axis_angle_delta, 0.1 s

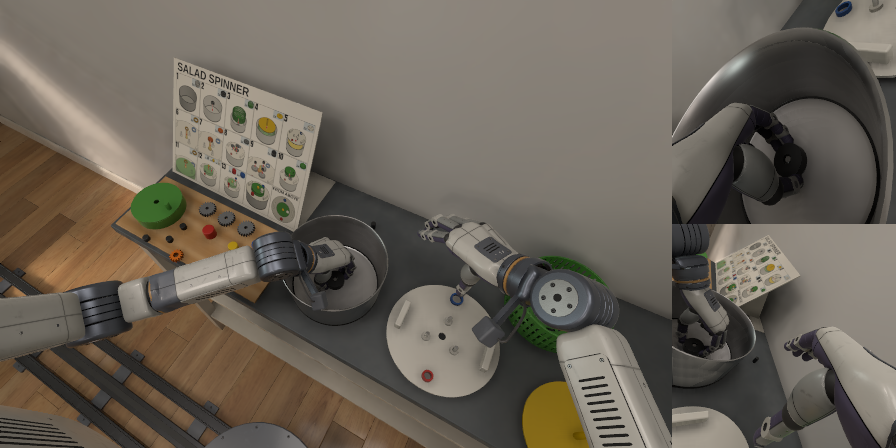R 579 -202 198, 17 30 -94, 47 81 34, 96, tips 15 -12 123, 21 106 124, 4 106 125, -13 107 122, -28 104 102. L 531 -10 20, 1 -1 -100, -91 42 -1, 35, tips 15 -20 124, 24 -70 125, 6 -70 125, -10 -43 56, -22 -41 51. Base. Camera 241 -194 753, 47 29 -83, 49 -87 -2

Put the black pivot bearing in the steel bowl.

right position: 0.0 0.0 0.0; thumb: 0.0 0.0 0.0; ring: 0.0 0.0 0.0; little: 0.0 0.0 0.0
left position: 0.0 0.0 -0.2; gripper: 3.7; thumb: 0.0 0.2 0.0; index: 0.0 -0.2 0.0; middle: 0.0 -0.2 0.0; ring: 0.0 0.1 0.0; little: 0.1 0.1 0.1
base: 0.0 0.0 0.0
